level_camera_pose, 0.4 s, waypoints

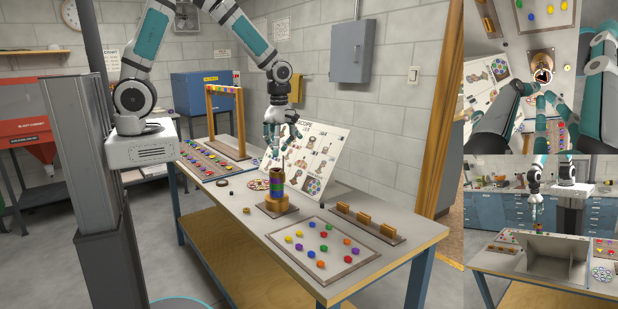R 148 295 927, -1 100 0, -84 0 54, 12, tips 0 -14 146, 111 -36 131, 8 12 147, -8 11 147, -112 -36 130. Base. Camera 535, -2 32 95, 100 6 0
R537574482499600500416500554012t500500500i500500500m500500500r500500500l500500500 B500500500

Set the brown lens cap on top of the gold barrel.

R537573482498600499416499554012i502499498m501501500l498499498 B500499500
